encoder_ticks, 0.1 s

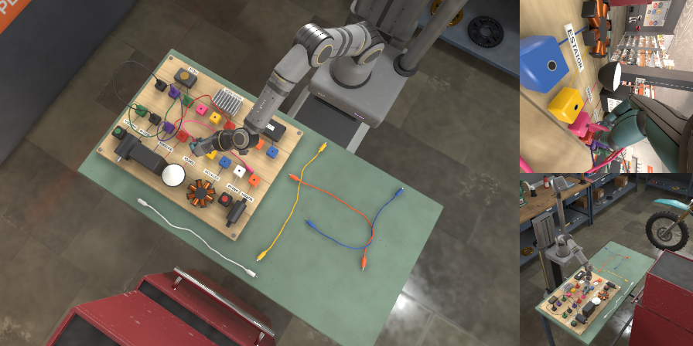R joints 29 47 17 82 -98 45 54, 579 -302 51, -21 -72 -67, 94 -32 5, 1, tips 12 30 104, 13 50 106, 6 38 52. Torso joints 531. Base. Camera 787 75 1159, -20 -12 -97, -53 85 0
2382,2587,2244,2980,937,2565,2665,1,12,30,104,13,50,106,6,38,52,531,0,0,2048

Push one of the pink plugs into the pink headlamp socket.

2424,2530,2226,3086,775,2412,2744,0,15,46,98,16,32,99,6,38,52,531,0,0,2048
